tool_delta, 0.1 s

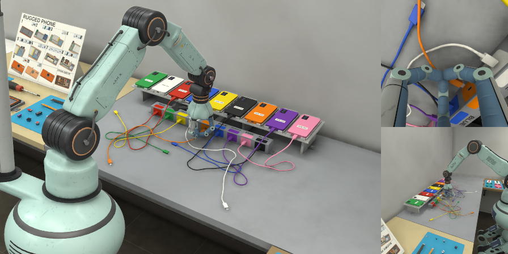R 28 1000 1555, -3 100 -2, 55 3 83, 1, tips 0 -11 131, 8 1 134, -6 1 134. Base. Camera 1019, 0 53 85, 100 0 0

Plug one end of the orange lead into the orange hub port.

R500500500500500500499t500501499i493499495m508498496 B500500500
